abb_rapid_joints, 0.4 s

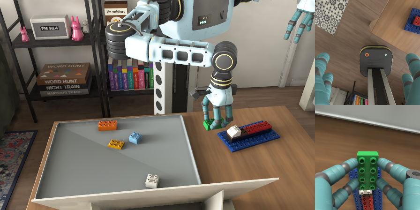R joints 83 63 -85 104 -94 90 60, 469 -291 100, 0 -1 -100, -95 32 0, 26, tips 19 -21 130, 19 22 130, -19 21 131, -19 -22 131. L joints 95 31 -67 95 -83 115 -23, 454 114 287, 0 0 -100, 0 -100 0, 112, tips 19 66 131, 19 -66 131, -19 -66 131, -19 66 131. Torso joints 616. Base. Camera 938 -831 655, -67 46 -58, 57 82 -1
T_ROB_R: MoveAbsJ [82.7,62.9,-85.1,104.2,-93.9,89.6,59.8], vmax, fine, tool0;
T_ROB_R: g_MoveTo 26.4;
T_ROB_R: Set_thumb [18.6,-20.9,130.3];
T_ROB_R: Set_index [18.6,21.6,130.5];
T_ROB_R: Set_middle [-18.6,21.0,130.9];
T_ROB_R: Set_ring [-18.6,-21.5,130.7];
T_ROB_L: MoveAbsJ [94.8,31.0,-66.6,95.3,-83.0,115.3,-23.4], vmax, fine, tool0;
T_ROB_L: g_MoveTo 111.7;
T_ROB_L: Set_thumb [18.6,66.1,131.0];
T_ROB_L: Set_index [18.6,-66.1,131.0];
T_ROB_L: Set_middle [-18.6,-66.1,131.0];
T_ROB_L: Set_ring [-18.6,66.1,131.0];
Set_torso [615.9];
Set_base [0.0,0.0,0.0];

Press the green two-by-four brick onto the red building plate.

T_ROB_R: MoveAbsJ [83.0,41.6,-84.9,92.9,-95.2,90.7,65.3], vmax, fine, tool0;
T_ROB_R: g_MoveTo 11.5;
T_ROB_R: Set_thumb [18.6,-11.5,127.6];
T_ROB_R: Set_index [18.6,6.8,125.6];
T_ROB_R: Set_middle [-18.6,5.5,125.6];
T_ROB_R: Set_ring [-18.6,-6.2,125.7];
T_ROB_L: MoveAbsJ [94.8,31.1,-66.6,95.3,-83.0,115.3,-23.3], vmax, fine, tool0;
Set_base [-0.1,0.2,0.0];
